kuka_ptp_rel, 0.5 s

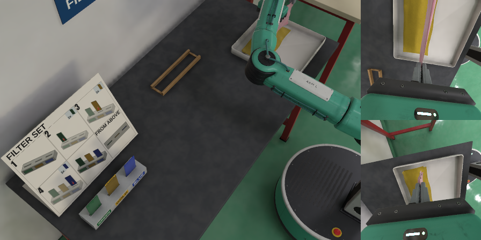R joints 101 48 -88 97 -82 99 -39, 601 -270 179, 0 0 -100, -100 2 0, 3. L joints 99 9 -85 79 98 -98 -19, 604 -50 180, 0 0 -100, -100 1 0, 3. Torso joints 563. Base. Camera 188 1120 1267, 33 -45 -83, -80 -59 0

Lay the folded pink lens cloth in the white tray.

R: PTP_REL {A1 -3.72, A2 2.74, A3 -1.03, A4 6.61, A5 -2.63, A6 -3.80, A7 3.41}
R: GRIP(5.1)
L: PTP_REL {A1 -3.72, A2 2.27, A3 -1.40, A4 7.46, A5 -2.73, A6 2.98, A7 4.67}
L: GRIP(4.9)
